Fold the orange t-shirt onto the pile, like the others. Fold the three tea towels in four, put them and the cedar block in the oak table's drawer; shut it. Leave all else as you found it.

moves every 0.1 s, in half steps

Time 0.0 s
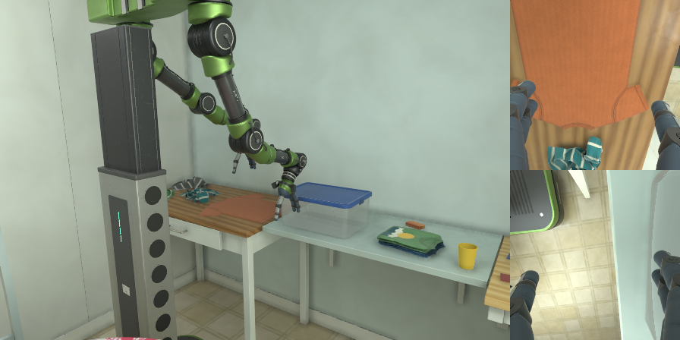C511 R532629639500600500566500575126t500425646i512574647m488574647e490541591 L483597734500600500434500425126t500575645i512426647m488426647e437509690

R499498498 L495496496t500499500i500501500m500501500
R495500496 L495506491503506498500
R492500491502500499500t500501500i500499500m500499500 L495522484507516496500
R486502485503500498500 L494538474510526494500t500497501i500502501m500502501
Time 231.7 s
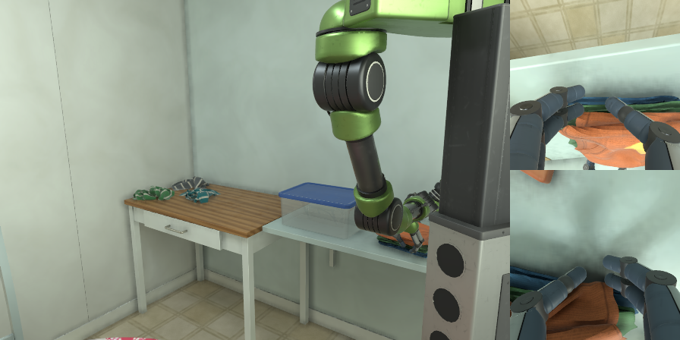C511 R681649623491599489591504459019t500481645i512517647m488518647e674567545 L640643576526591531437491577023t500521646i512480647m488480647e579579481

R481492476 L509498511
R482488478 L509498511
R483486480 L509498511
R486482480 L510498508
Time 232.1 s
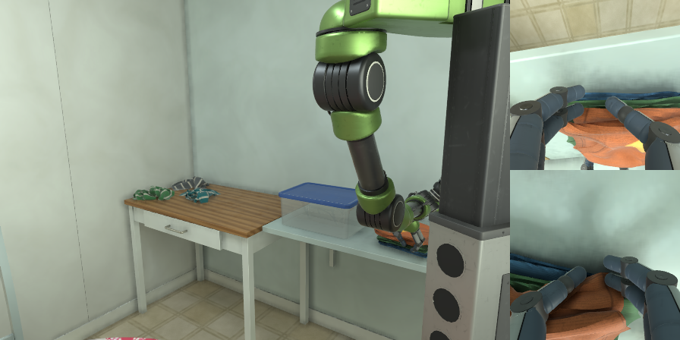C511 R679647621491599490591504459020t500481645i512518647m488518647e672571540 L642643578526591531437491577023t500521646i512480647m488480647e581578484

R488480484 L508496509
R489478486 L508494509
R488478484t500499500 L508494509
R486482480 L511494510
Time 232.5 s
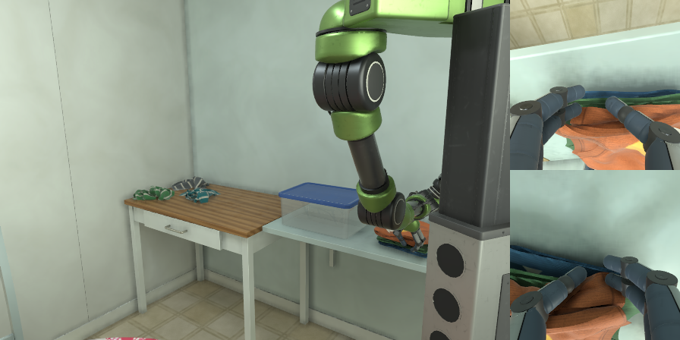C511 R678643620492599491591504459019t500482645i512518647m488519646e671574537 L642643579525592530438491578025t500521646i512480647m488478646e582577485

R483486475 L512492512
R482488474m500499500 L513490513m500504500
R480490470t500498501 L515490514
R479494468t500497501m500497500 L516490516m500506501
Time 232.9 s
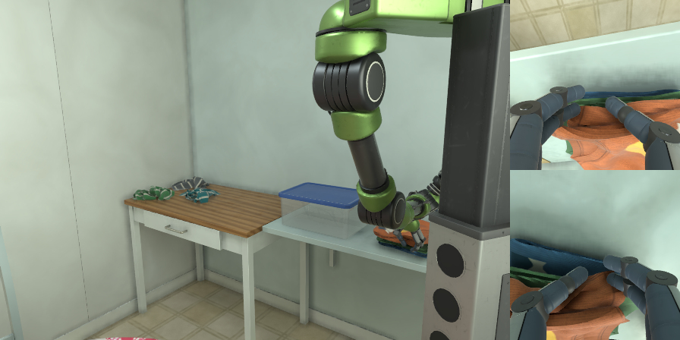C511 R677640618492599492591504460019t500483645i512518647m488520647e670575535 L642643579525592529439492579025t500521646i512480647m488476646e582576485

R480500470t500496502 L516488516
R481506472t500495501m500496500 Lm500507501
Lm500508500
Rt500494501m500495500 Lt500501500m500509500
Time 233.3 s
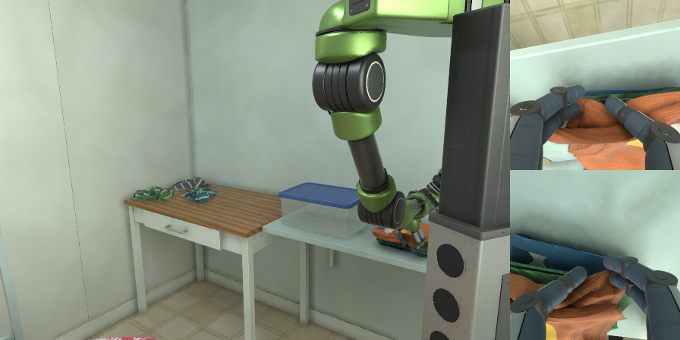C511 R676639617493599491592503460022t500482645i512518647m488524648e669576533 L643643579525592529439492579025t500521646i512480647m488476647e582576486

Rt500496501m500491499 Lm500509500
Rt500500501m500496499 Lm500501500
Rt500502500m500501500 Lm500497500
hold
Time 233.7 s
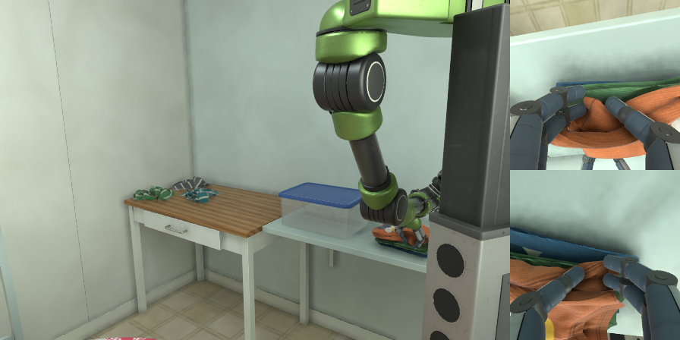C511 R674640615491599489591504459021t500479646i512518647m488517647e668577532 L645642581526591531438491578022t500521645i512480646m488482647e584575487

R498498501t500502499
hold
hold
hold
R499498498
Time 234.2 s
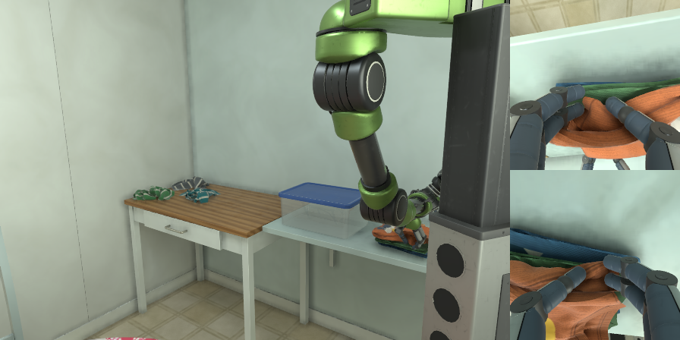C511 R674640615491599489591504459020t500481645i512518647m488518647e668577532 L645642581526591531437491577024t500521645i512480647m488480647e584575487

Lt500501500
hold
R500496500
R503492501
R505488504 Lt500501501
R507486508
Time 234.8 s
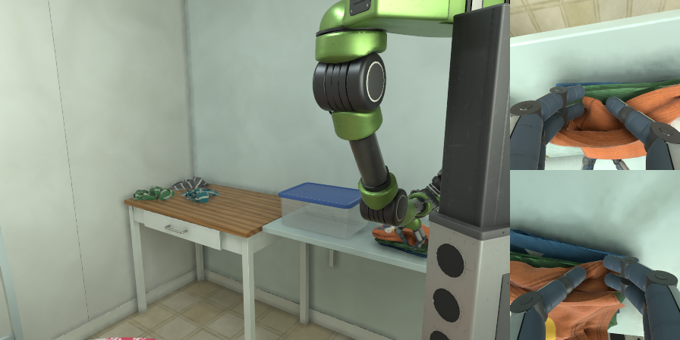C511 R675640616491599489591504459020t500481645i512518647m488518647e668577533 L645642581526591531437491577024t500521645i512480647m488480647e584575487

R512486512
R515484517
R520482521
R522482524
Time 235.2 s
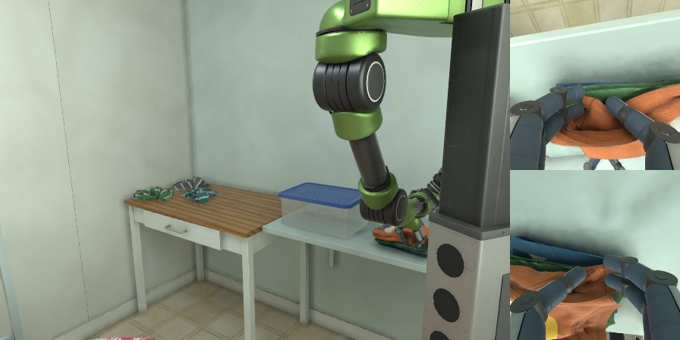C511 R677637619491599489591504459020t500481645i512518647m488518647e670574536 L645642581526591531437491577024t500521646i512480647m488480647e584575487

R519484528t500498500i500502500m500503500 L495500496
R515484533 L490500487t500501500
R510486536t500495500i500505500m500505500 L481500476
R504488537 L473500467
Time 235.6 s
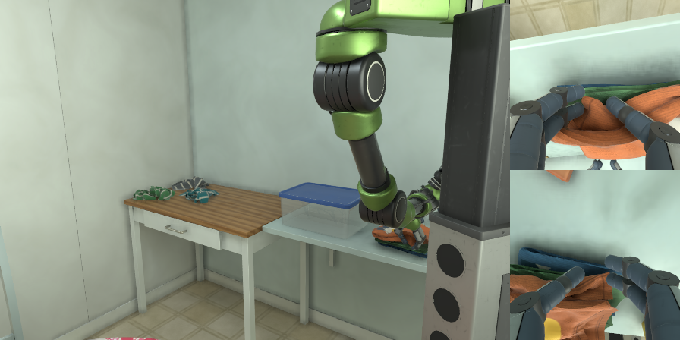C511 R680635624491599489591504459025t500479645i512520647m488521647e673570542 L644642580526591532437491577024t500522646i512480647m488480647e583576485

R498488536t500494500i500506500m500505500 L465498465497496499500t500505500i500496500m500496500
R498488532 L455494471495492499500t500504500
R497490525t500494500i500506500m500506500 L445494482493486500500t500506500i500492500m500492500
R498492520t500496500 L436494494492484498500i500494500
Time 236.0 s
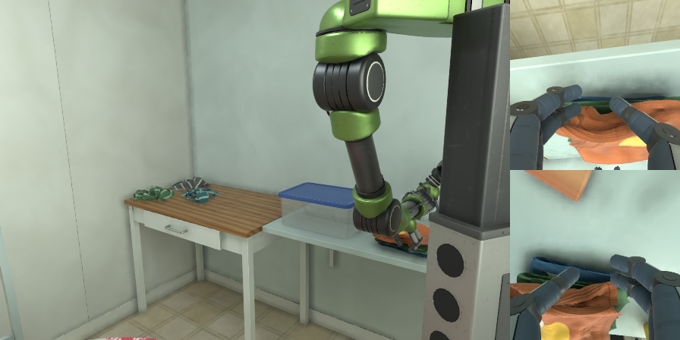C511 R680634629491599489591504459035t500473645i512525647m488525647e674565548 L638642575526592531435493576031t500525646i512477647m488477647e577580481

R496492516t500494500i500506500m500507500 L438494505493486500500t500506500i500493500m500493500
R491492512i500505500 L443496513t500505500i500494500m500494500
R490492511t500493500i500507500m500507500 L451496520t500507500i500494500m500493500
R489494509 L458498523t500506500i500494500m500494500
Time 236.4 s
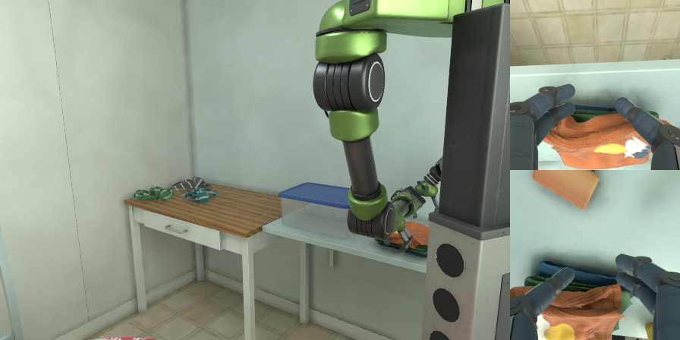C511 R679633633491599489591504459049t500467645i512532647m488533647e674562550 L627641577524593529430496571047t500532646i512468647m488469647e574581480

R490496506 L467498520
hold
L490498503
hold
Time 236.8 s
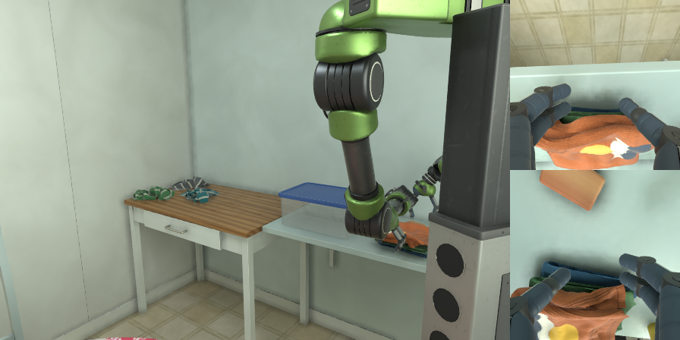C511 R678633634491599489591504459055t500463645i512536647m488536647e674561552 L623641580524593529430496571055t500536646i512465647m488465647e572581481

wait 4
R500498496
hold
hold
R499506491502504499500 L502500496498500501500t500504500i500496500m500496500
R501514486504508495500 L504502495495500503500
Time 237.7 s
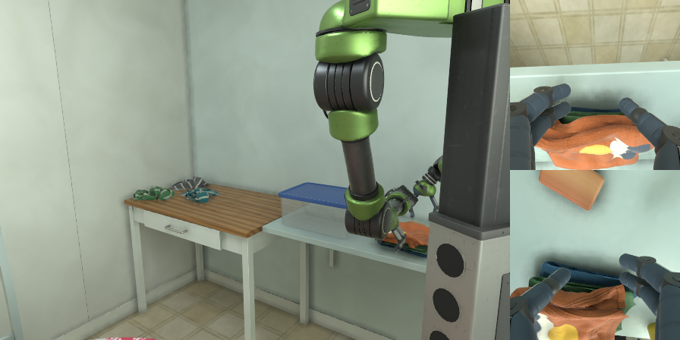C511 R678633634491599490591504459056t500463645i512536647m488536647e674561551 L623641580523593529430496571056t500537646i512464647m488464647e572581481

R500522481506512494500 L506506494491500505500t500506500i500494500m500494500
R499526479506514494500 L504508495492500507500t500503500i500497500m500496500
R498526480506514494500 L502508496492500507500t500506500i500494500m500494500
R496526481506514494500 L503510498492500507500t500504500i500496500
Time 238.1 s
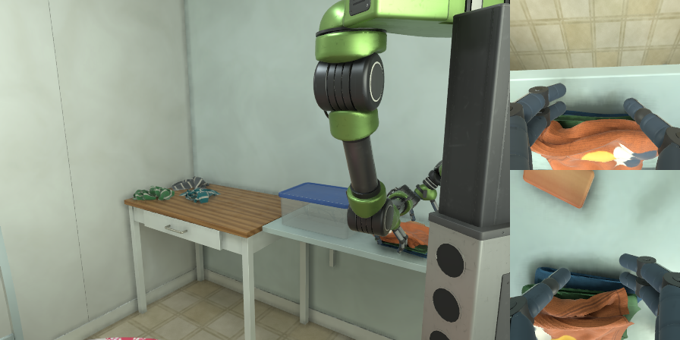C511 R678638631494600493588502453056t500463645i512536647m488536647e672567545 L624643579520595524430496571067t500543646i512459647m488459647e574580483

R495528480504510495500 L503512501491500508500t500507500i500493500m500493500
R495528480 L504516502489500509500t500504500i500496500m500496500
R492526479 L505516504487500510500t500507500i500492500m500493500
R490522480 L506514506487500510500
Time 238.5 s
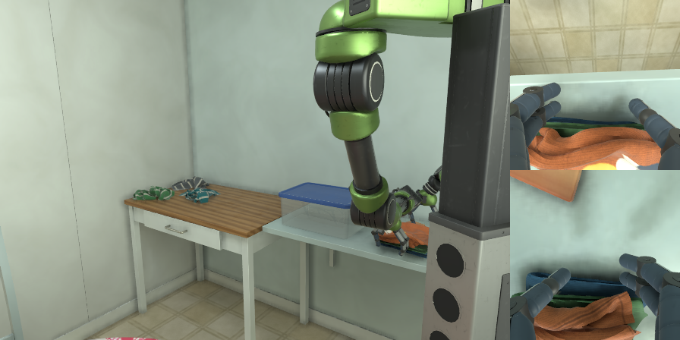C511 R678642628495600495586501449056t500463645i512536647m488536647e670571541 L625645580516597519430497572080t500549646i512452647m488452647e578577487

R487514478 L507508508491500508500
R482506474 L508504509
R480500475 L510498513
R481496476 L513498513
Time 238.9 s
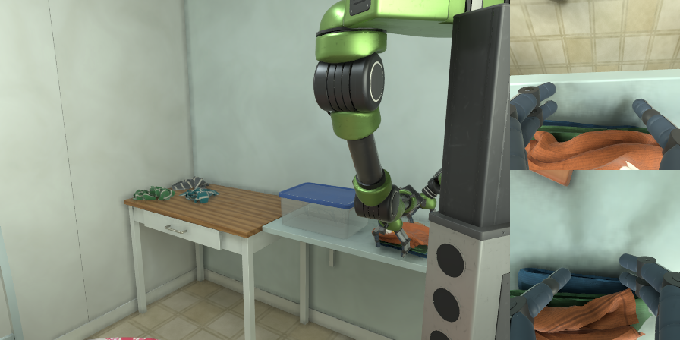C511 R676644626495600495586501449056t500463645i512536647m488536647e668574537 L626647581512598515430498572087t500553646i512448647m488449647e581573492

L513498513
R492498491 L513498513
L513498513
R498498497 L511498514
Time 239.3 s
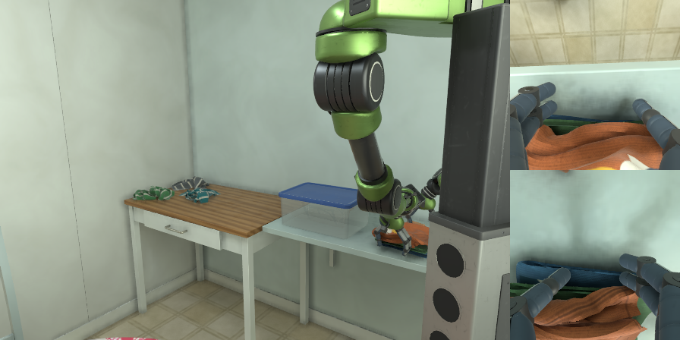C511 R674645623495600495586501449056t500463645i512536647m488536647e667575535 L629647584512598515430498572087t500553646i512448647m488449647e584570496

L510498513
L510498513
L512496512
L511496510
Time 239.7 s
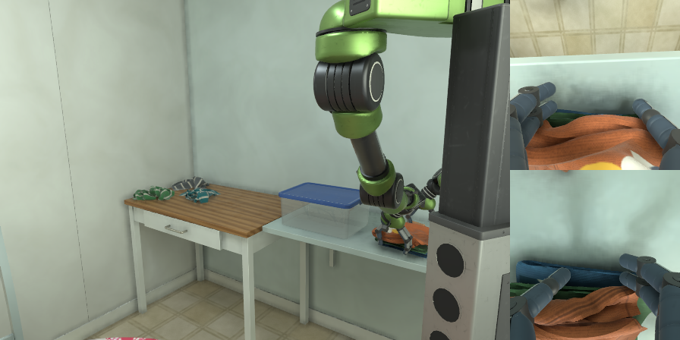C511 R674644623495600495586501449056t500463645i512536647m488536647e667576535 L630647586512598515430498572087t500553646i512448647m488449647e587566499

L511496510
L511498510
hold
hold
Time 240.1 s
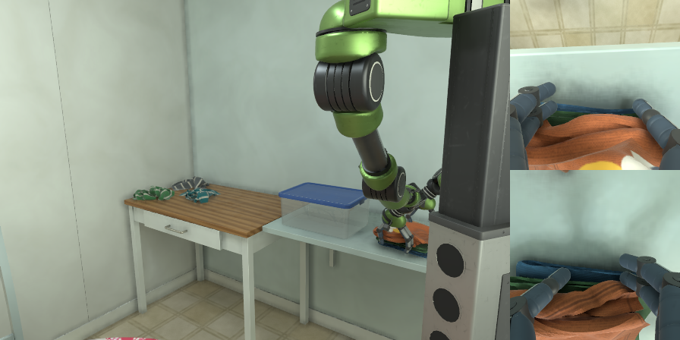C511 R674644623495600495586501449056t500463645i512536647m488536647e667576535 L632647588512598515430498572087t500553646i512448647m488449647e589563502

Lm500499500
hold
Rm500499499 Lm500499499
hold
Lm500498499
Rm500499500
hold
L499496498
Lt500501499
hold
Rm500498500
Lm500499501
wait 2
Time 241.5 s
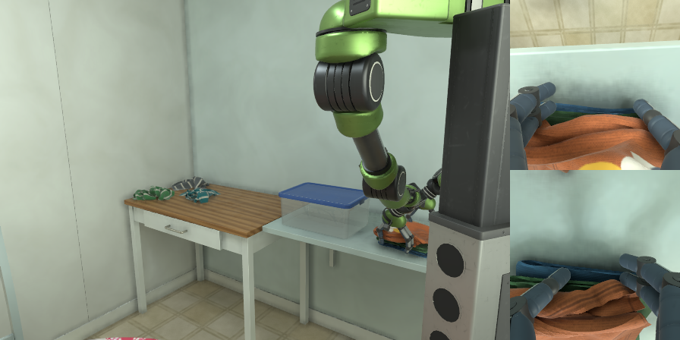C511 R674644623495600495586501449056t500463645i512536647m488536646e667575535 L632647589512598515431498572089t500553645i512448647m488448647e589563502

L504496502
R498498497 L506496506
L508494509
L507492508
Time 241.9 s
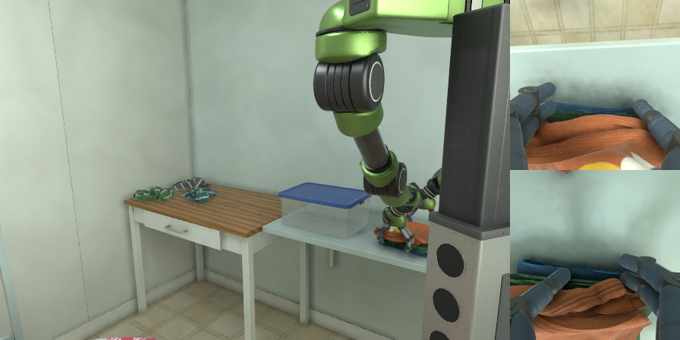C511 R674644624496600495586501449056t500463645i512536647m488536646e667575535 L633647589512598514431498572089t500553645i512448647m488447647e590561504

L507490508
hold
Rm500498501 L505490504t500500501
Rm500497501 L504488502m500501500
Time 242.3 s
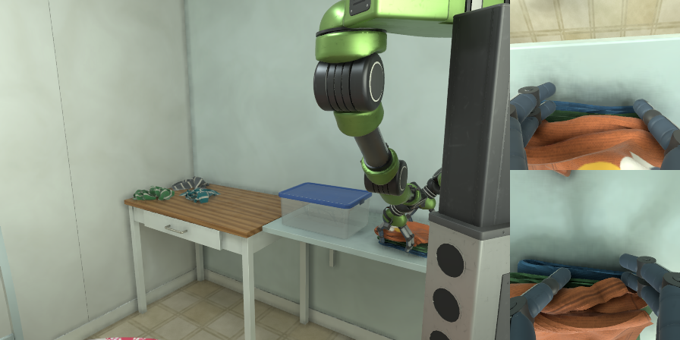C511 R674644624496600495586501449056t500463645i512536647m488537647e668575535 L633647590512598514431498573089t500553645i512448647m488447647e591559505

R496500493 L502488499
R498500497m500496500 L500488496m500501499
R500498500m500495499 L494488490502496496500t500496500i500503500m500503500
R505496504 L489488486t500489500i500508500m500507500
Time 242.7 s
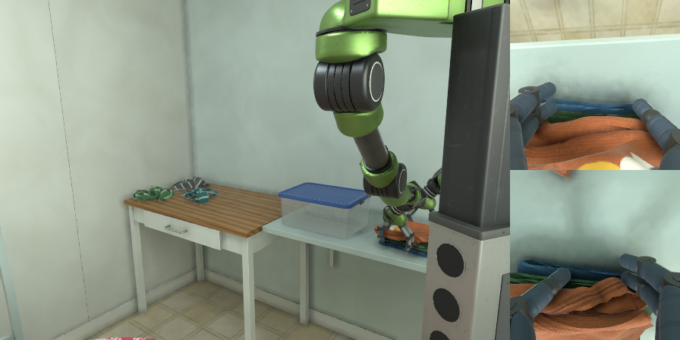C511 R675644624496600495586501449056t500463645i512536647m488537647e668575536 L633645590512598515431498572086t500552646i512449647m488449647e590561503

R506494506m500495499 L487490482t500485499i500511500m500510500
R506490506 L485490483503498498500t500485499i500512500m500511500
R503484505m500501500 L488484484t500486498i500513499m500513499
R501474502m500503500 L488474488505500497500i500510499
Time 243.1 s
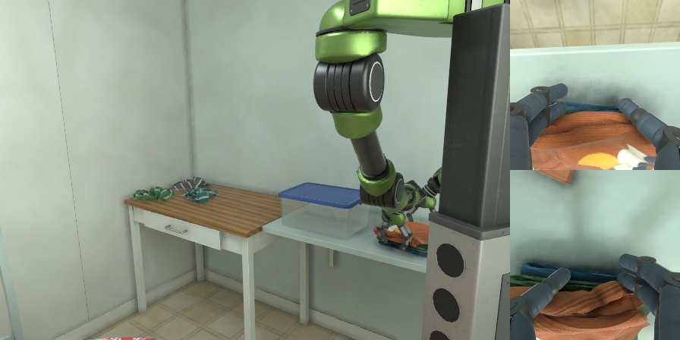C511 R676643625495600495586501449055t500463645i512536647m488534646e668574537 L631643587513598516430498572054t500534645i512463646m488462646e586567499

R498460501 L489460490506500494500t500498500i500503500m500503500
R497444499 L489450493506500494500t500505501i500498500m500499500
R496432500 L490436494506500494500t500512502i500491501m500493501
R496426500 L491432496507500496500t500511501m500493501
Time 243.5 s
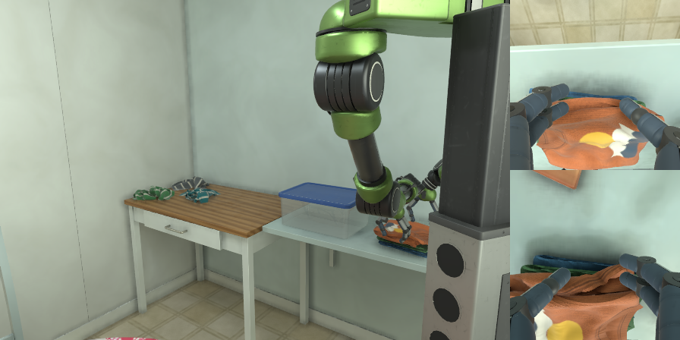C511 R675634626495600495586501449056t500463645i512536647m488536646e668574536 L630635587517597520430497572061t500539646i512461647m488461647e582572494

R496444500 L492450498t500507500i500494500
L495472499m500497500
L497490499
L499496498
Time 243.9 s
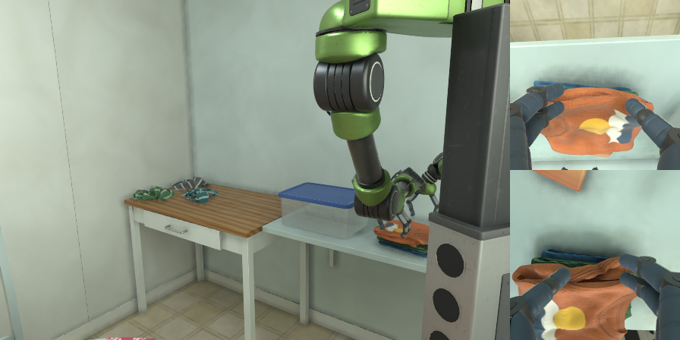C511 R675629626495600495586501449056t500463645i512536647m488536646e668574536 L629630587517596521430497572070t500544645i512457646m488457647e581573492

hold
hold
hold
R508514505495500503500t500501500i500499500 L503508486495498503500t500502500i500498500m500498500
R514532512491498508500t500506499i500495499m500496500 L508516479491498505500t500504500i500496500m500496500
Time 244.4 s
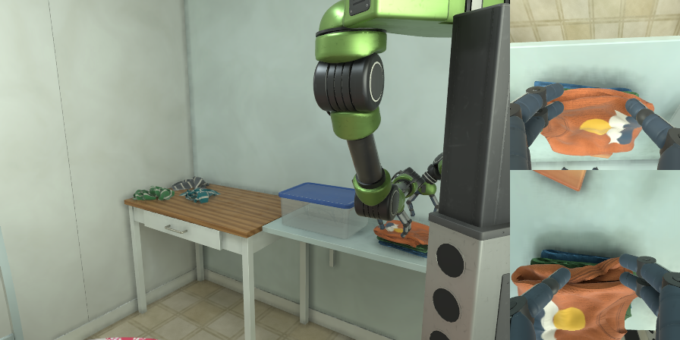C511 R675630626495600494586501449055t500463645i512535647m488536646e668574537 L630631586516597520430497571071t500545645i512456646m488456647e581573492

R519546516487498510500t500503500i500497500m500497500 L512524474487498510500
R517548513488496512500t500509499i500493499m500493499 L513524476487498510500t500504500i500496500m500497500
R510546506t500500501i500499500m500499500 L514522480491498508500
R504544502 L512522481t500502500i500498500m500498500
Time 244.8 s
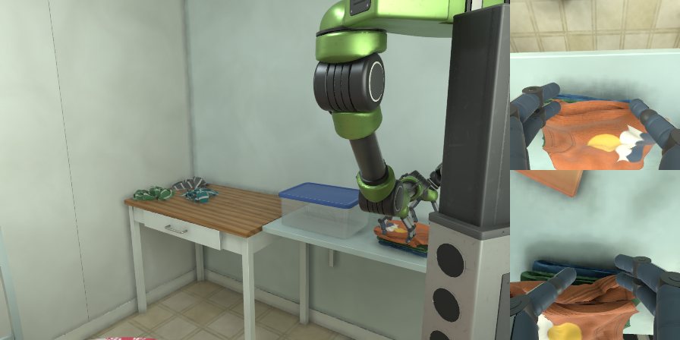C511 R678638629489599487587503450045t500469645i512530646m488531646e673566546 L632635583511598514429498571079t500549645i512452647m488453647e585571494

R499544498498500501500t500498501m500501501 L511520484
R498542497i500500501m500499500 L509516488t500502500i500498500m500497500
R498534497 L508514490
R497526495m500499500 L506510494
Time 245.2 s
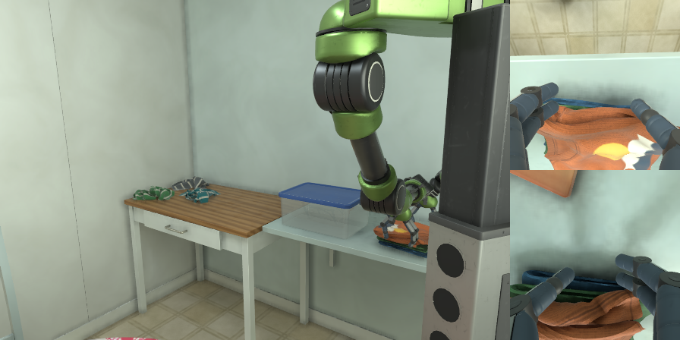C511 R678646629489598486587503450047t500468646i512531647m488531646e674563549 L634638581511598514429498570083t500550645i512451647m488450647e586570494

R497512495 L504508495
R492504491 L503504498
R488496484i500500499 L503500501
R483494480 L504498502
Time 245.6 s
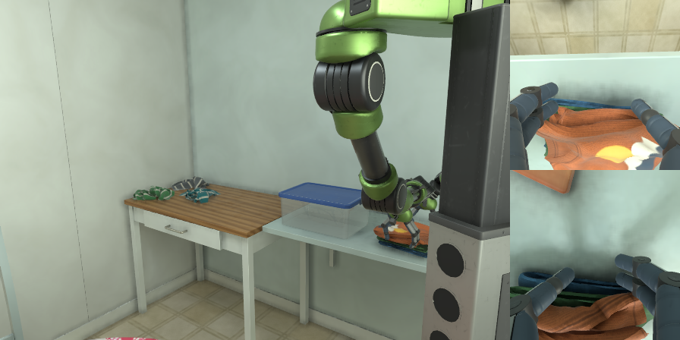C511 R677647628489598487587503450046t500468646i512531647m488531647e673564549 L634639581511598514429498570083t500551645i512451647m488450647e587569495

R484492477 L505498504
R485492479 L505498504
R488492484 L506498506
R490492487 L506498506
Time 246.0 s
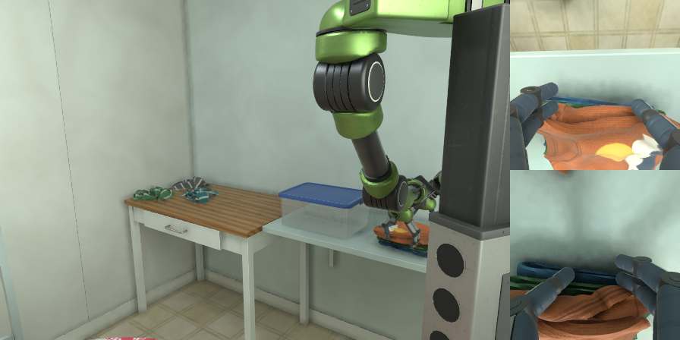C511 R675646625489598487587503450046t500468646i512531646m488531647e671568544 L635639582511598514429498570083t500551645i512451647m488450647e588568496

R491492489 L506500506
R494492490 L507498508
R495492491 L507498508
R495492491 L508498509
